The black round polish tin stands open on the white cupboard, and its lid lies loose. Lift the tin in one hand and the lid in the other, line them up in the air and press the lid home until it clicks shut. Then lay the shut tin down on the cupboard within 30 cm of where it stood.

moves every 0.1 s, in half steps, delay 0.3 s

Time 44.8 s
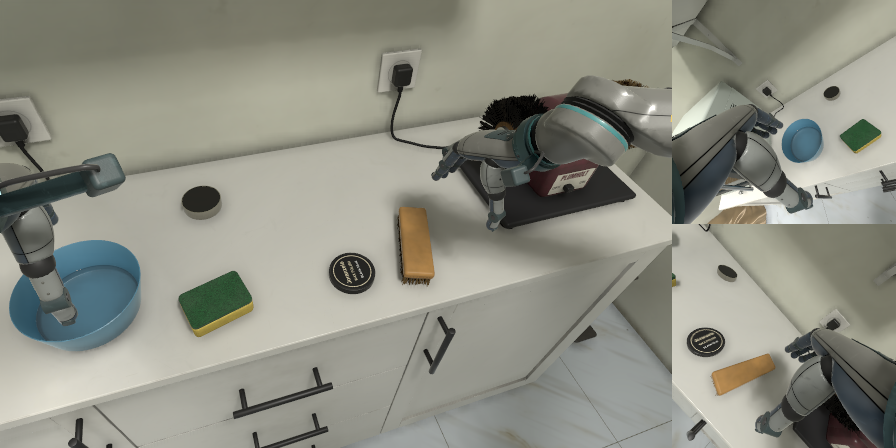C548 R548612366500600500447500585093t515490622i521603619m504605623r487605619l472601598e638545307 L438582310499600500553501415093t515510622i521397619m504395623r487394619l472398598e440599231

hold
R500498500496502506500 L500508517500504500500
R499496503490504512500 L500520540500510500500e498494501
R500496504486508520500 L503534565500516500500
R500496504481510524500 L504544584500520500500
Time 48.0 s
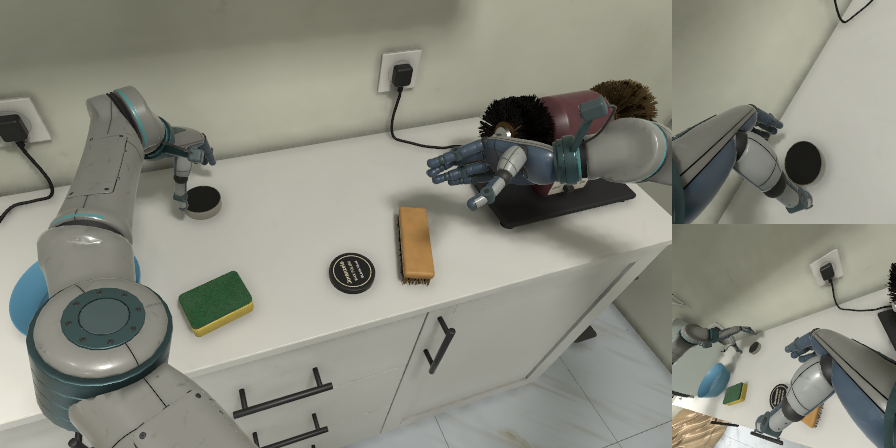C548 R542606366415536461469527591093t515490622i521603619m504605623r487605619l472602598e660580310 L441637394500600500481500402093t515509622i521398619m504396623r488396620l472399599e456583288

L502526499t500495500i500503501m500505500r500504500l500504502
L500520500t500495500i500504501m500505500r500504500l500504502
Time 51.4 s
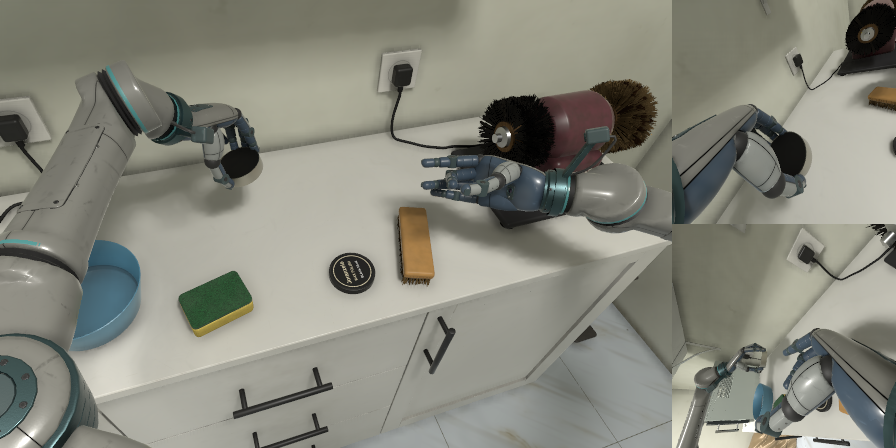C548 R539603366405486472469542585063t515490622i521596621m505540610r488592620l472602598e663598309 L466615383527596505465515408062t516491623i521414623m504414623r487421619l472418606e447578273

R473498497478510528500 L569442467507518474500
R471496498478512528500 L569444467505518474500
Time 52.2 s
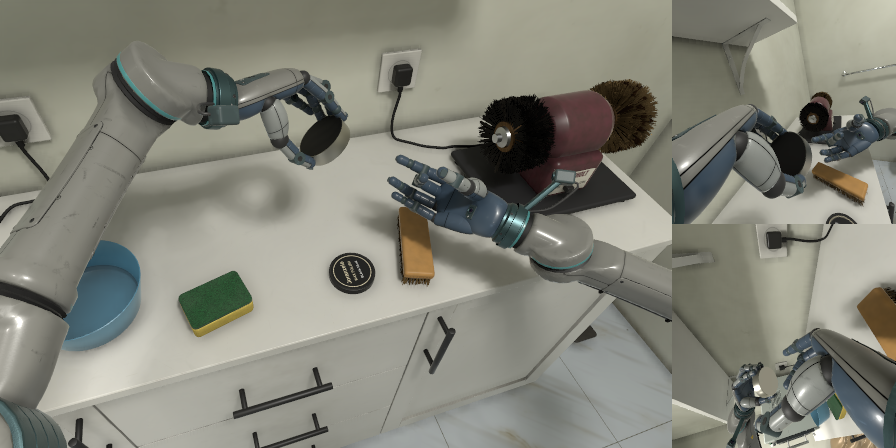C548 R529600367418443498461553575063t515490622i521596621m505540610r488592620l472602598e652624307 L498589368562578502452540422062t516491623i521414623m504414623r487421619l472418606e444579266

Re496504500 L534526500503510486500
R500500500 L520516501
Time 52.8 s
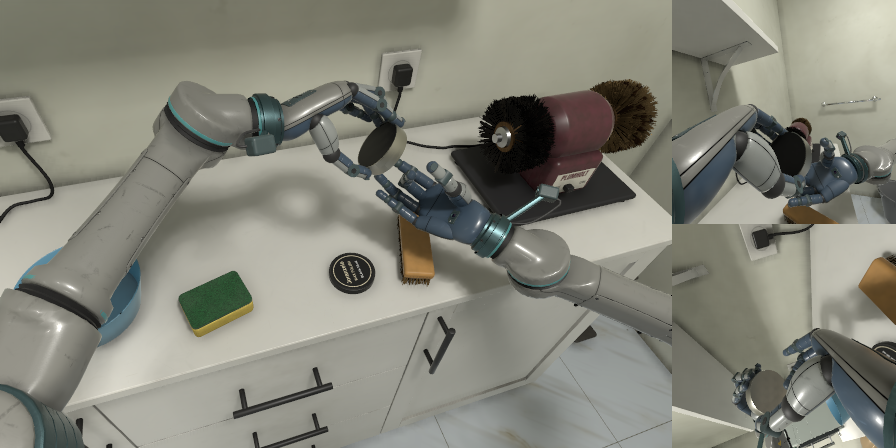C548 R525600367426433507458554573063t515490622i521596621m505540610r488592620l472602598e647629307 L514590364576564497451554431062t515491623i522414623m504414623r488420619l472418606e444584268

hold
hold
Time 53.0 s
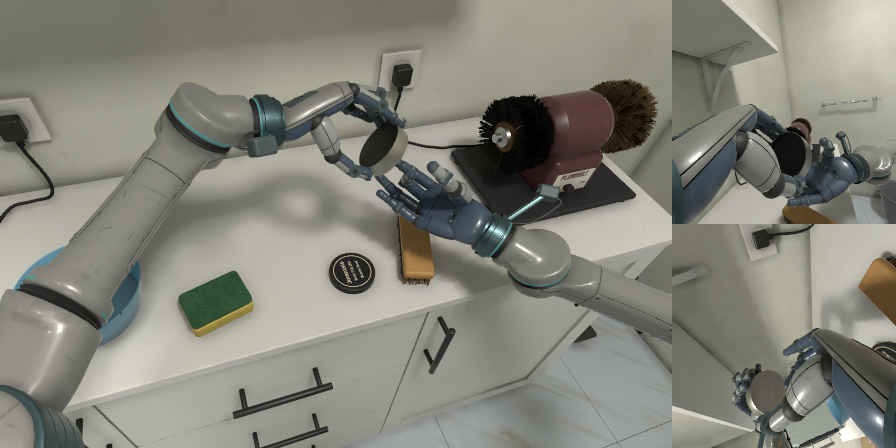C548 R526599367426433507458554573063t515490622i521596621m505540610r488592620l472602598e647629307 L514590364576564497452554431062t515491623i522414623m504414623r488420619l472418606e444584268

hold
L513512499498502501500
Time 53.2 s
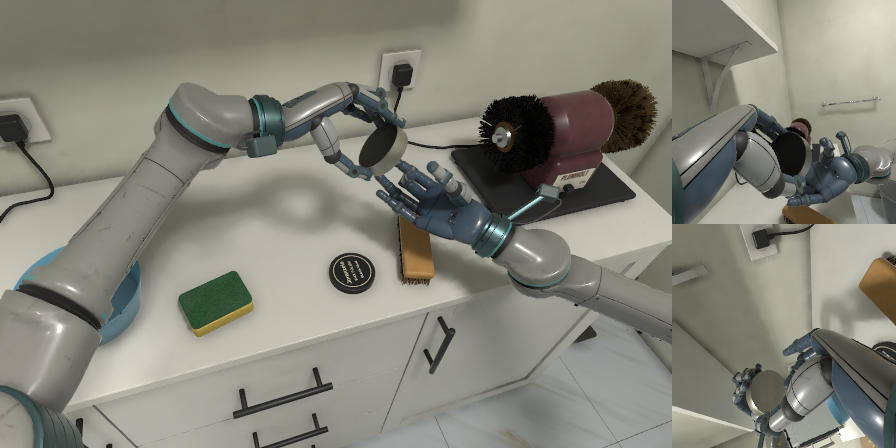C548 R525599367426433507458554573063t515490622i521596621m505540610r488592620l472602598e647629307 L514590364576564497452554431062t515491623i522414623m504414623r488420619l472418606e444584268

L526524501498504501500
L530526499498504501500
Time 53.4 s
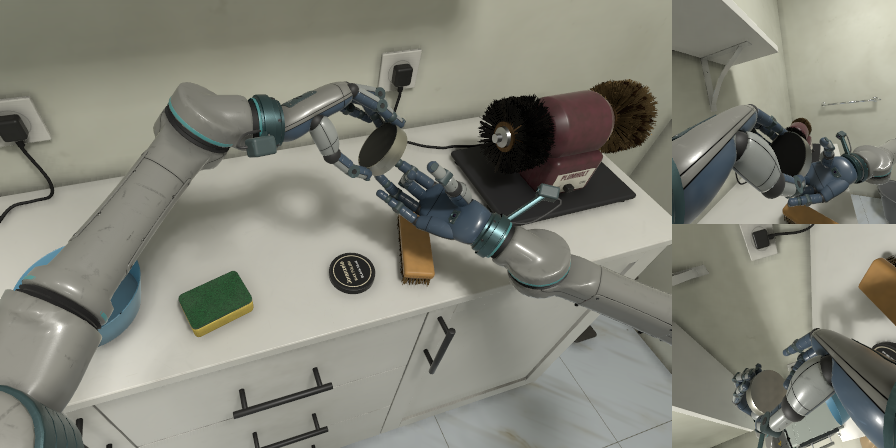C548 R526599367426433507458554573063t515490622i521596621m505540610r488592620l472602598e647629307 L514590364576564497452554431062t515491623i522414623m504414623r488420619l472418606e444584268

L525522499
L519516499
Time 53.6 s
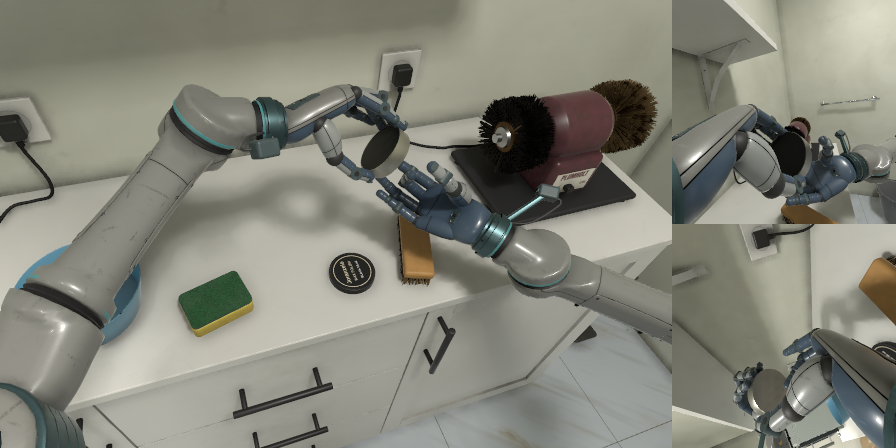C548 R525599367426433507458554573063t515490622i521596621m505540610r488592620l472602598e647629307 L516592364576565495451553431062t515491623i522414623m504414623r488420619l472418606e444584269

L515510499
L508506499
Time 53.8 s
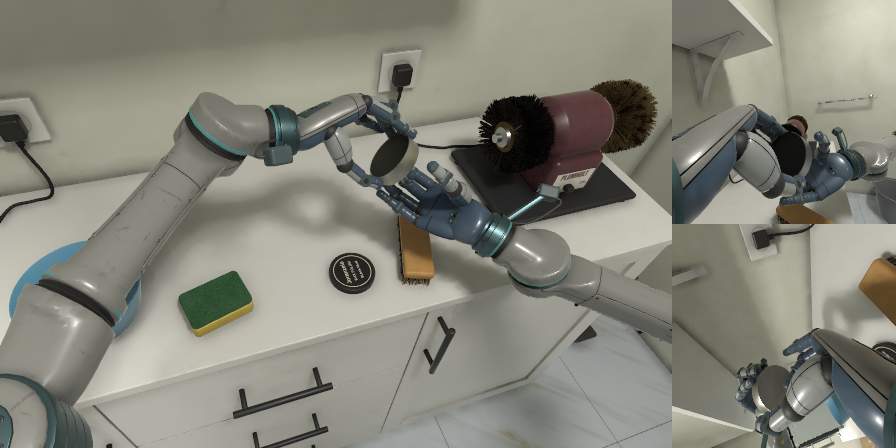C548 R526600367426433507458554573063t515490622i521596621m505540610r488592620l472602598e647629307 L519595364576565494450553432062t515491623i522414623m504414623r488420619l472418606e445584270

hold
hold
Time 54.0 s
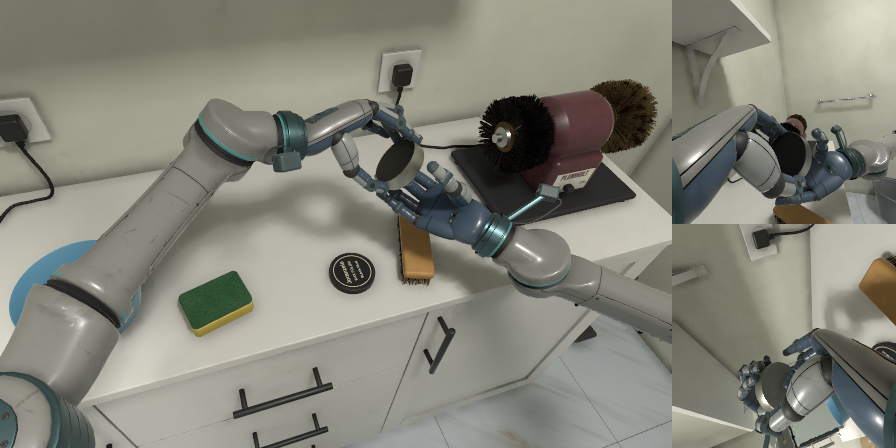C548 R525599367426433507458554573063t515490622i521596621m505540610r488592620l472602598e647629307 L521596364576565494450553432062t515491623i522414623m504414623r488420619l472418606e445585271

hold
hold
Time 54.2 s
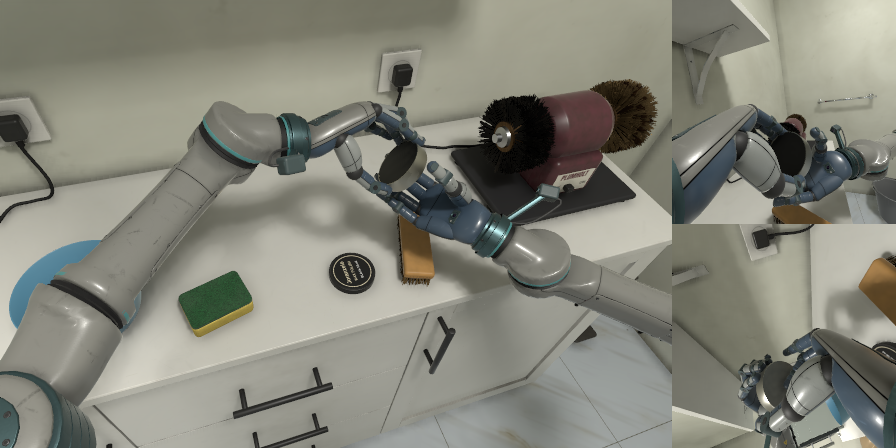C548 R526599367426433507458554573063t515490622i521596621m505540610r488592620l472602598e647629307 L522597364576565494450553432062t515491623i522414623m504414623r488420619l472418606e445585271

Rt502514500i500491502r500487500
Rt502516502i500485502r499485500 Lt502463489i498524498r500504500
Rt502517502i500485502r499486500
Rt502515501i500489501r500489500
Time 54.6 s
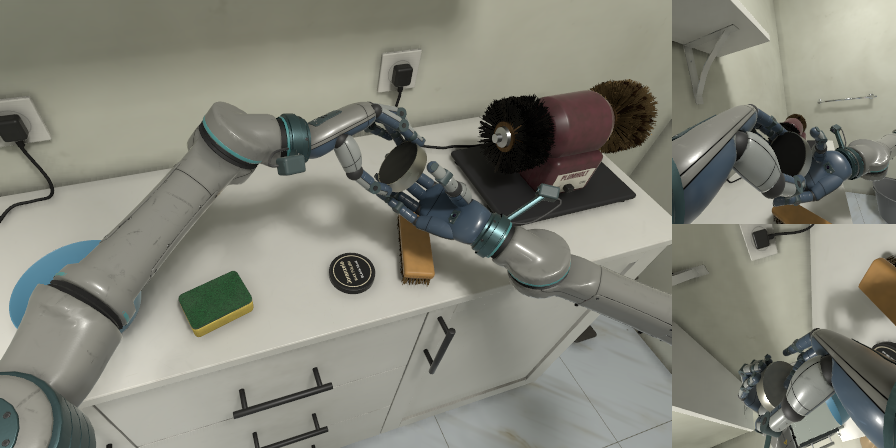C548 R525599367426433507458554573063t515490622i521596621m505540610r488592620l472602598e647629307 L522597364576565494450553432062t515491623i522414623m504414623r488420619l472418606e445585271

Rt501516501i500492500r500490500
Rt501519500i500496500r501489499 Lt501463489r501502500
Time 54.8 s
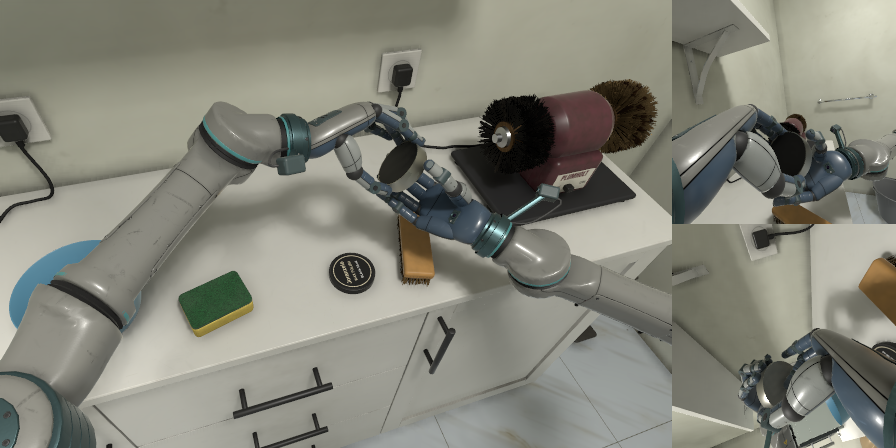C548 R525599367426433507458554573048t517501623i521588623m505540610r487582620l472602598e647629307 L522597364576565494450553432062t515491623i521414623m504414623r488420619l472418606e445585271

Rt500523500
Rt499529498
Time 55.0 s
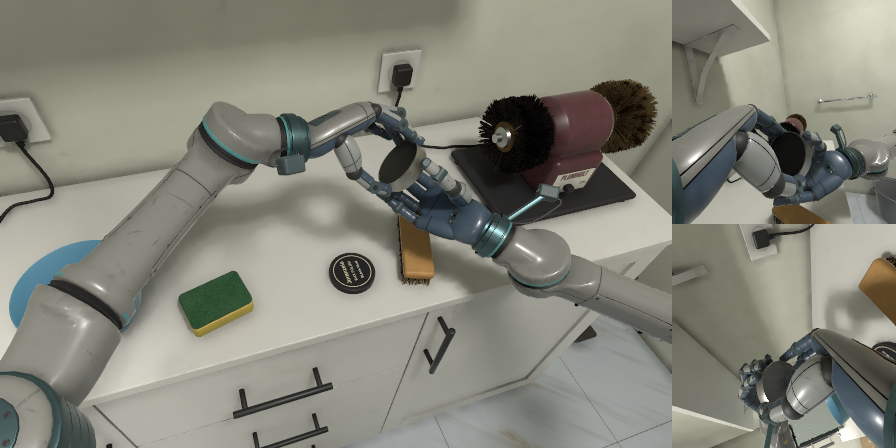C548 R525599367426433507458554573041t518504624i521581624m505540610r487578620l472601598e647629307 L522597364576565494450553431062t516491623i521414623m503413623r487421620l472418606e445585271

Rt499533496 Lt500464489i499526498r501504500
Rt499535494
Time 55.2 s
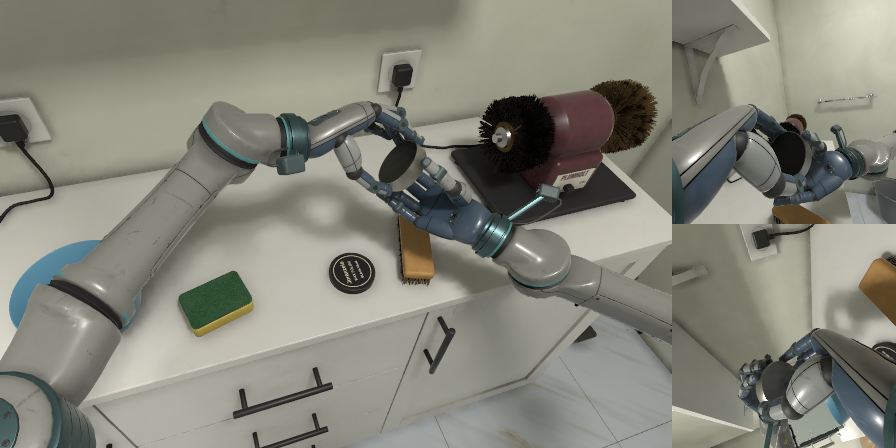C548 R526600367426433507458554573041t518505625i521580624m505540610r486576621l472601598e647629307 L522597364576565494450553431062t516490623i520413623m503413623r487420620l472418606e445585271

hold
hold
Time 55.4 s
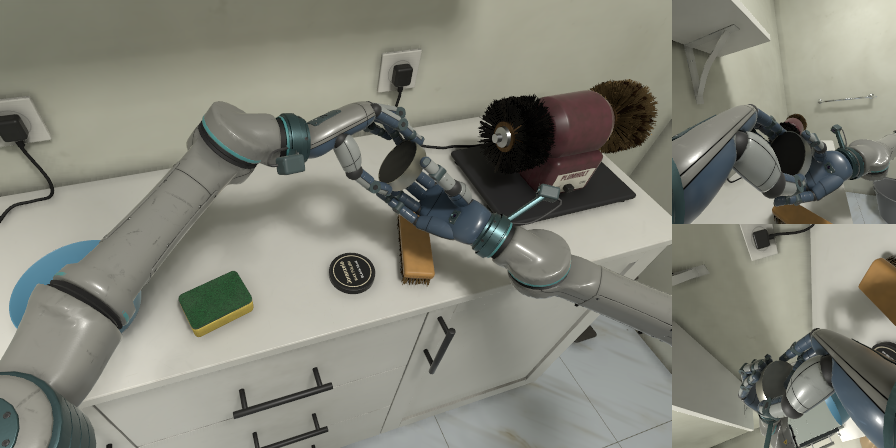C548 R526599367426433507458554573040t519506625i522581624m505540610r486577621l472601598e647629307 L522597364576565494450553431062t516490623i520413623m503413623r487420620l472418606e445585271

Lt499481497i500513500m501508499r500502500
Lt501500500i501500500m501500500r500501500
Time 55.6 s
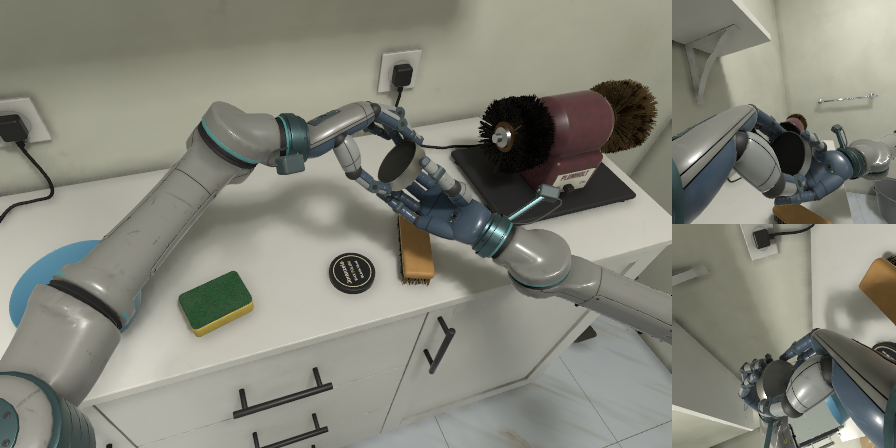C548 R526599366426433507458554573039t519508625i522583624m505540610r486578621l471602598e647629307 L521597364576565494450553431062t516490623i520413623m503413623r487420620l472418606e445585271

Lt500502500i500498500m500498500r500498500l500498499
Lt500504500i500496500m500496500r500496500l500496499
Lt500510499i500491498m500490500r501487499l501491497
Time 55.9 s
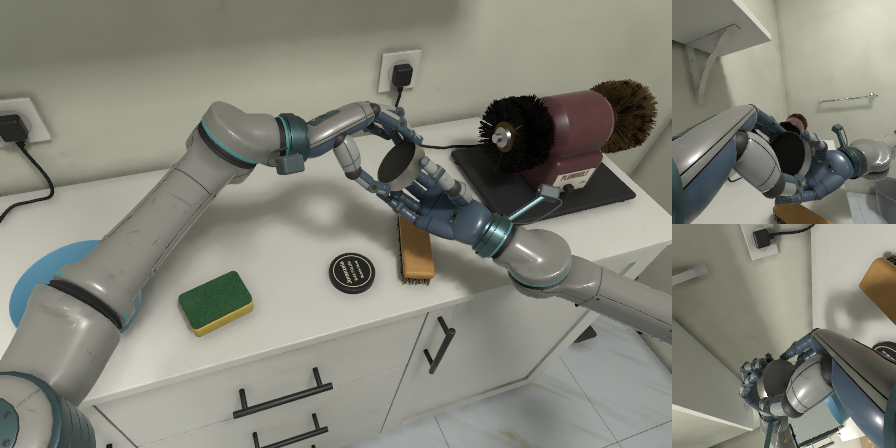C548 R526599366426433507458554573038t519509625i522584623m505540610r486579621l471602598e647629307 L521597364576565494450552431063t516491623i520413623m503413623r487420620l472418606e445585271

Rt496516496 Lt500520498i500485496m500483500r501476499l499482493
Rt495518494 Lt500515499i501488497m501487500r501480499
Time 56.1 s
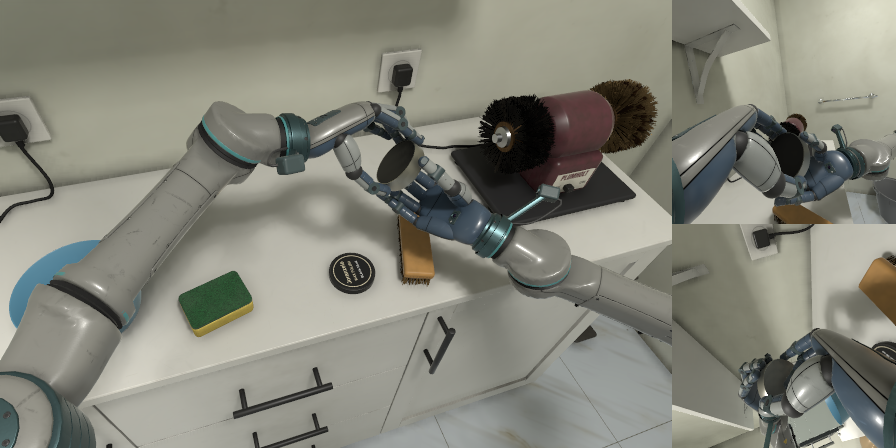C548 R526599366426433507458554573037t519510625i522585623m505540610r486580621l471602598e647629307 L522597364576565494450553431067t516493623i520411623m503411623r487418620l472417606e445585271

Rt494520493 Lt500508499r500492500
Rt495527492 Lt499500500r500498499
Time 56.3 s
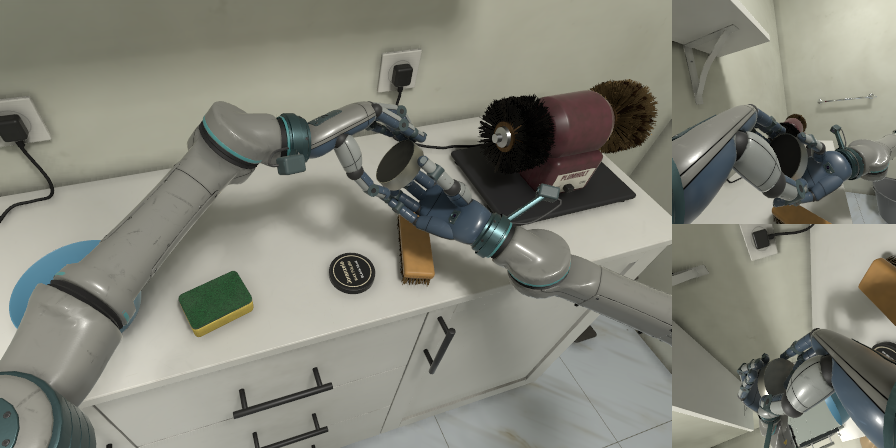C548 R526600367426433507458554573037t520511625i522586623m505540610r486581621l471602598e647629307 L522597364576565494450553432079t516499623i520406622m503405623r487410620l473411604e445585271

Rt496534490
Rt497538488r502484498 L494494500
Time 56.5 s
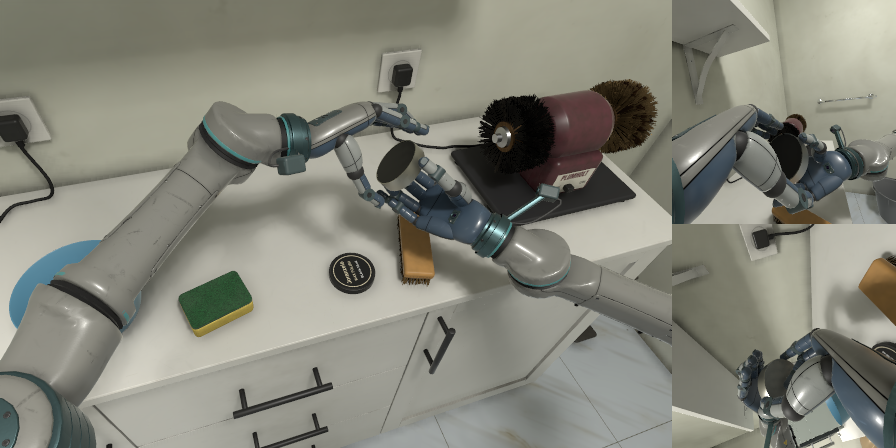C548 R525600367426433507458554573037t518510623i522585623m505540610r486580621l471602598e647629307 L522597364576565494450553432093t516511622i521397619m503395623r488395620l472400599e445585271

L483486500499500503500
L472482500500500506500
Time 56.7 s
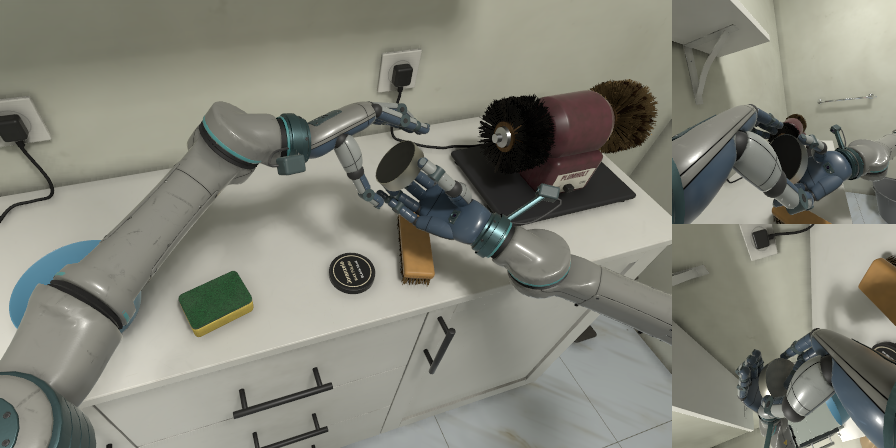C548 R526600367426433507458554573036t518513623i522587623m505540610r485583621l471602598e647629307 L522597364576565494450553432093t515510622i521396619m504395623r488395620l471399599e445585271

L463486499501500515500
L466504496502500523500
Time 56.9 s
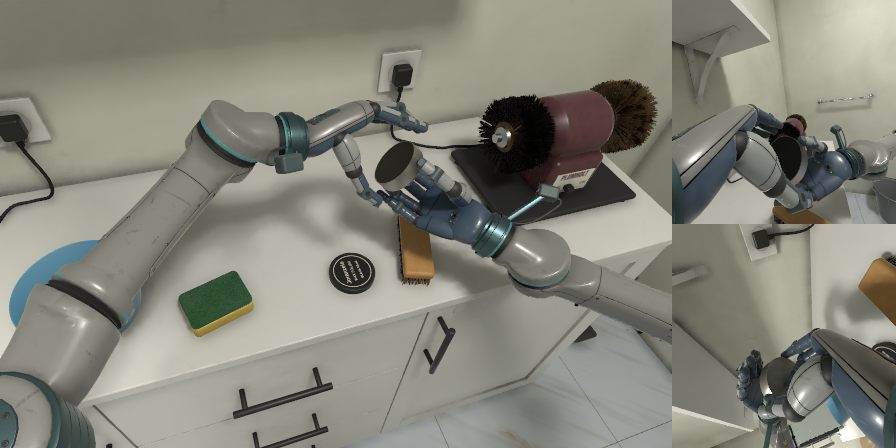C548 R526600367426433507458554573035t517515622i522589623m505540610r485585621l471602598e647629307 L521596364576565494449552431093t515510622i521396619m504395623r487394619l471399599e445585271

L482530492502500529500
R508500499 L495548491502498533500
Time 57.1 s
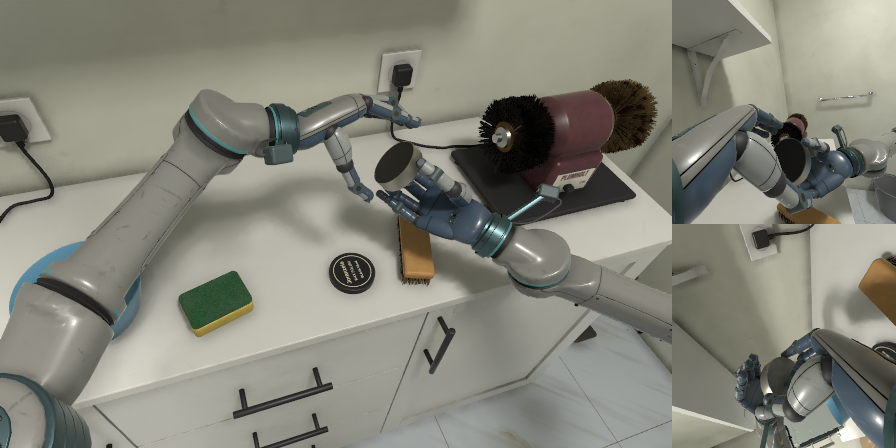C548 R526600367426433507458554573034t517515622i522589623m505540609r485585621l471602598e647629307 L517594364574568494448551432093t515510622i521396619m504395623r487394619l471399599e445584270

R523500498 L498554490503498535500
R542498499 L498554490503500535500
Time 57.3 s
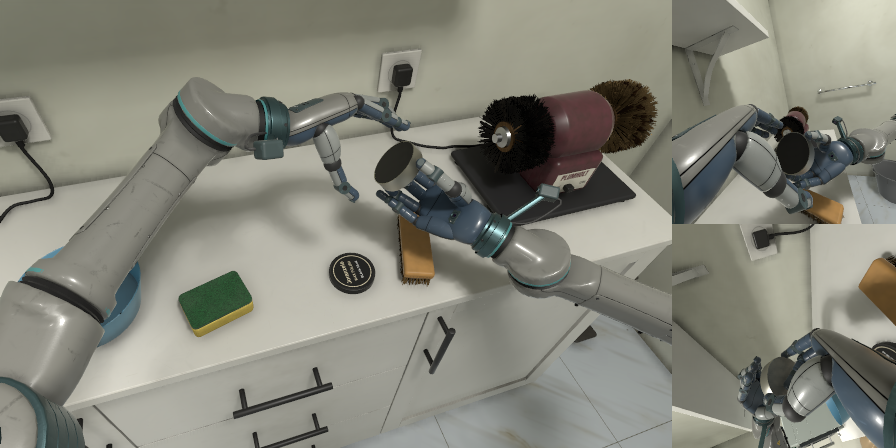C548 R525599367426433507458554573034t517515622i522589623m505540609r485585621l471602598e647629307 L514595363567574495443546432093t515510622i521396619m504395623r487394619l471399599e445582269

R561496498 L500556489500500534500m500504500
R571496496t493513499 L500558489501500536500
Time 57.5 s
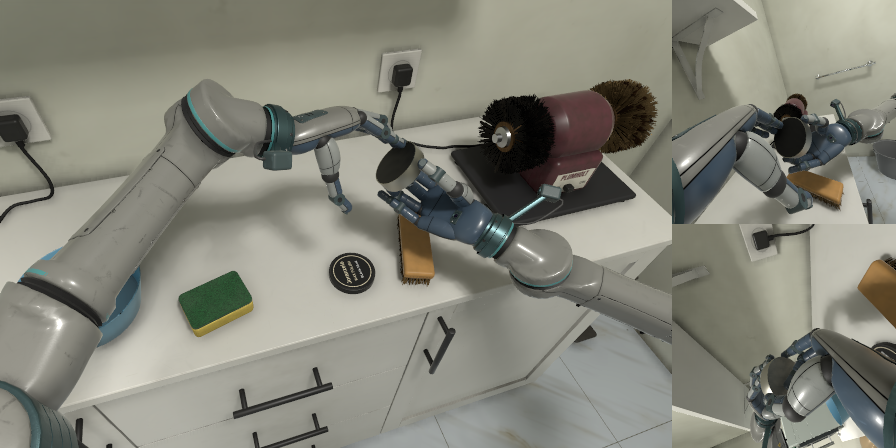C548 R527600367426434507458554573034t517516622i522589623m505540609r484585621l471602598e647629307 L513602363557582496438539432093t515510622i521396619m504393623r487394619l471399599e444581268

R575496495t493519498 L500558489503500535500i500502501m500501500
R565498497t494525497 L500554489502500533500
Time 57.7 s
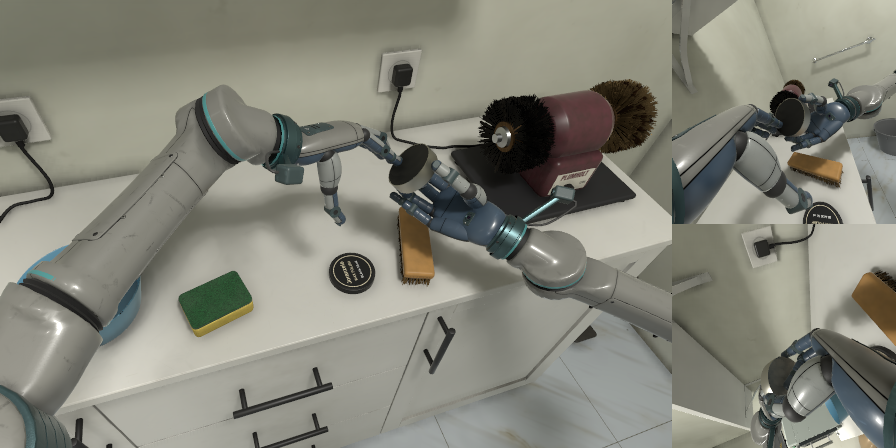C548 R532600366425434507459555573034t517516622i522590623m505540609r484585621l471602598e651629304 L512607361546589497434532432093t515510622i521395618m504394623r487394619l471399599e444580267

R551498498t497531494i499493500 L498558490503500535500
R534500500 L499564492502500533500
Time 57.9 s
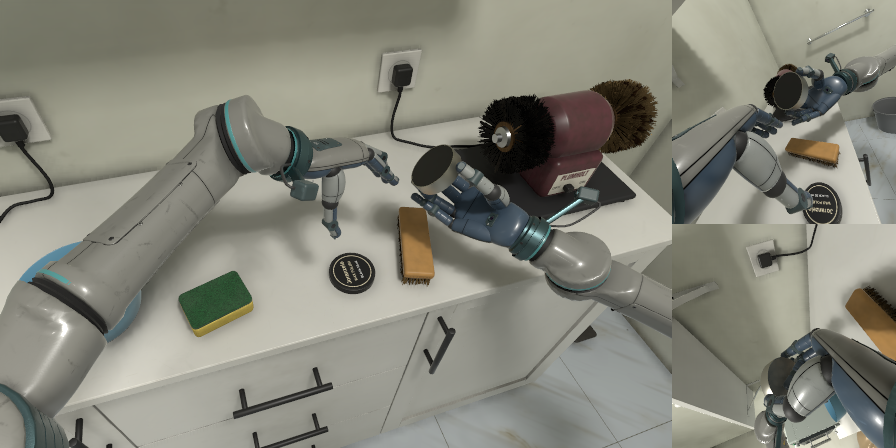C548 R541600366425434507458555573036t515513623i522587623m505540610r484584621l471602598e656630299 L511615360533594498430523432093t515510622i521396619m504395623r487394619l471399599e444579267

R513500499 L500566494502498527500
L500564496502498521500
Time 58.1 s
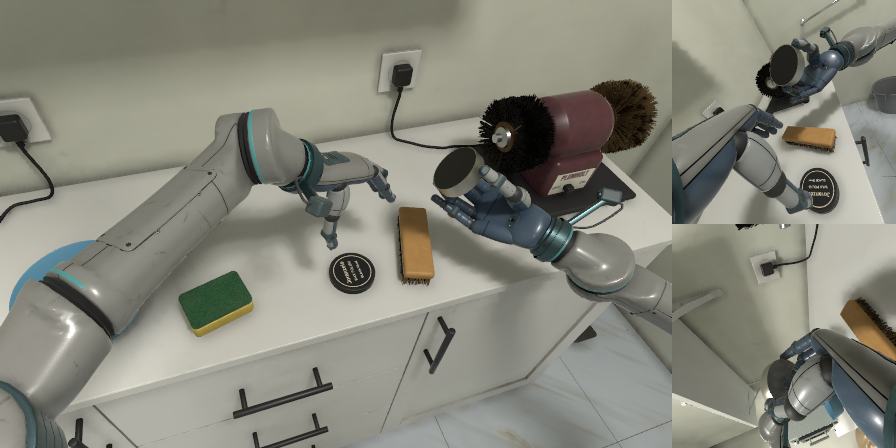C548 R548600366425434507459555573036t513512624i522585623m505540610r485584621l471602598e660632294 L511621359521598499428515432093t515510622i521397619m504395623r488394619l471399599e444578267

L499552496501500513500
L499534496501500508500
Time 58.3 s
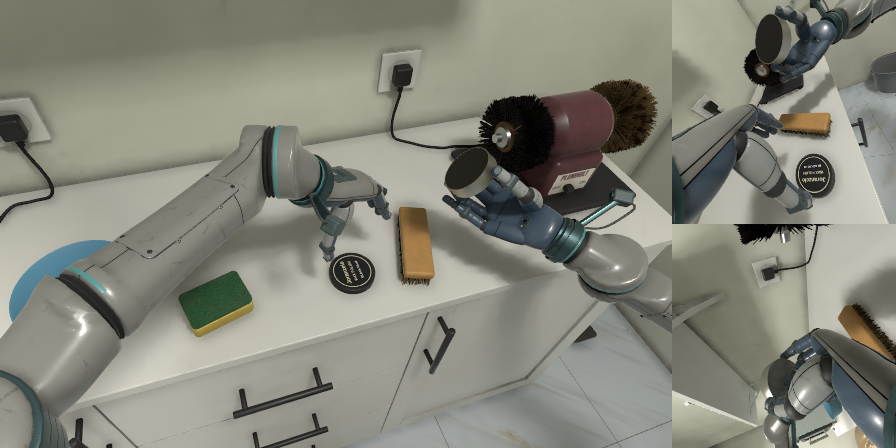C548 R551600366425434507458555573036t513513624i522586623m505540610r484584621l471602598e662633290 L510628358510600500427507432093t515510622i521397619m504395623r488394619l471399599e445577268

hold
L502502499
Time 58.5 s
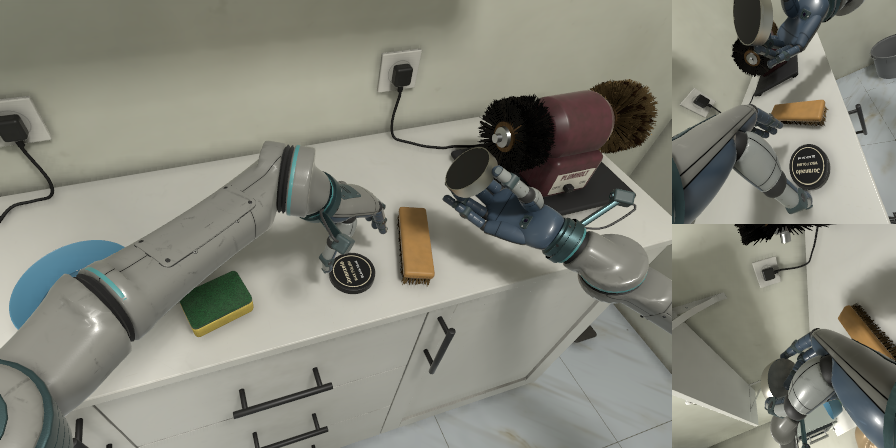C548 R550600366426434507458554573035t513513624i522586623m505540610r484584621l471602598e661634290 L510635358503600500427502432093t515510622i521397619m504395623r488394619l471399599e445577269

hold
hold
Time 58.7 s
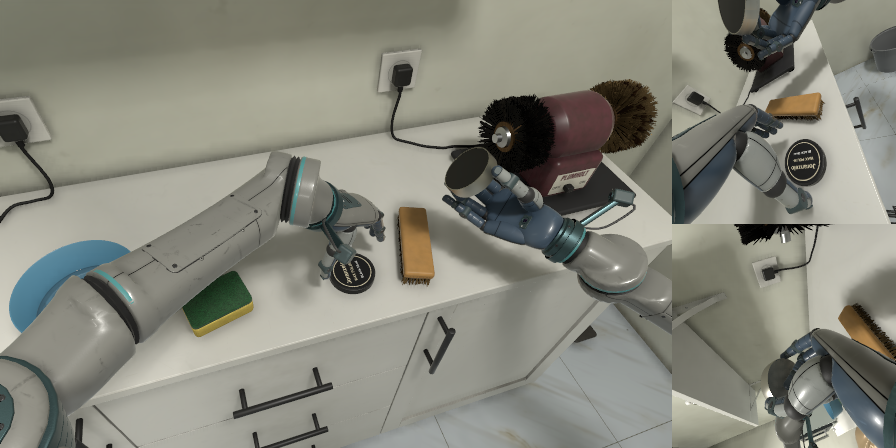C548 R550600366426434507458554573035t513513624i522586623m505540610r484584621l471602598e661634290 L510638357500600500427501432093t515510622i521397619m504395623r488394619l471399599e446577270

hold
L502514499t500497500i500501500m500501500r500506501l501503502
L504528499t500489502i500505502m500503501
L504536499t500495500i500504501m500505500
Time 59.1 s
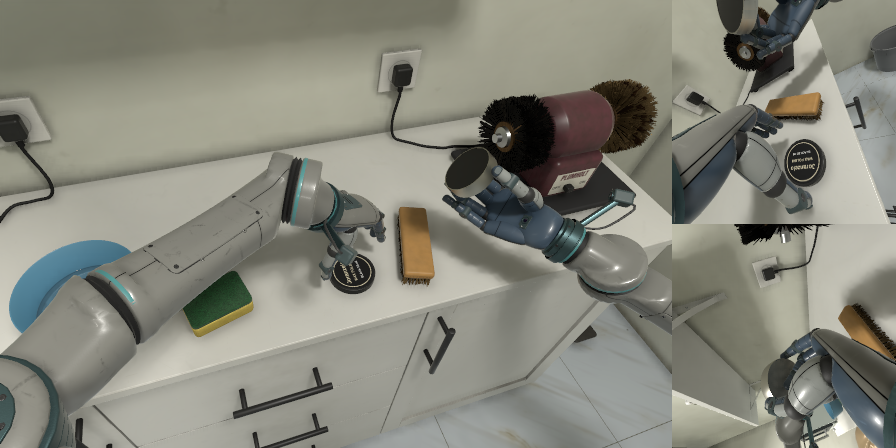C548 R550600366426433507458554573035t513513624i522586623m505540610r484584621l471602598e661634290 L510638357500600501427501432093t515510622i521397619m504395623r488394619l471399599e446577270

L504536499
L504532499t500499500m501500500
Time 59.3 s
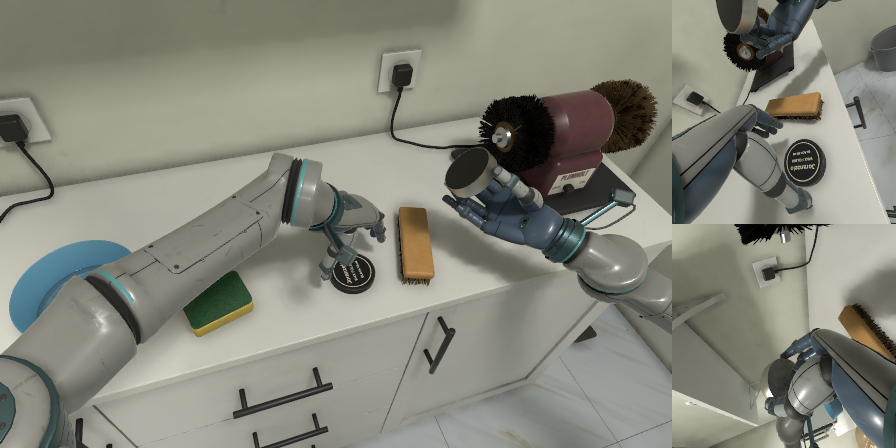C548 R550600366426433507458554573035t513513624i522586623m505540610r484584621l471602598e661634290 L510639357500600501427501432093t515509622i521397619m504395623r488396619l472400599e446577270

L502526499t500501500m500501500
L499520498
